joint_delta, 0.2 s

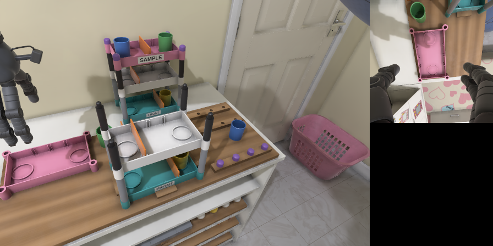R joints 118 -1 -131 63 -66 43 4, 940 53 215, -2 -1 -100, -86 51 1, 139, tips 0 -82 177, 15 79 179, -15 80 178. Torso joints 599. Base. Camera 383 116 577, 48 -58 -66, -74 -67 6

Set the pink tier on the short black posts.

R466512520513510449449499t500500500m500500500 B500500500
